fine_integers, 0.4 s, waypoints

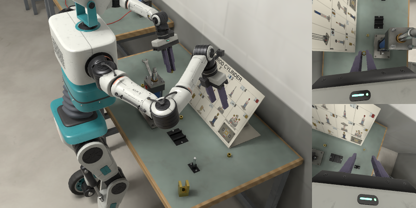R 466 -408 308, 31 -13 -94, 17 -97 19, 60. L 467 0 215, 7 -36 -93, -98 -18 -1, 16. Base. Camera -292 -1310 1278, 35 68 -65, 89 -45 1
46572,-40831,30751,29325,2939,4558,6032,46727,-39,21512,22047,-18424,4263,1580,0,0,0

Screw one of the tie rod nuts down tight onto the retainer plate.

46568,-40834,30741,29321,2940,4559,6032,40037,-2145,27529,20553,-19749,3971,0,-11,2,-3
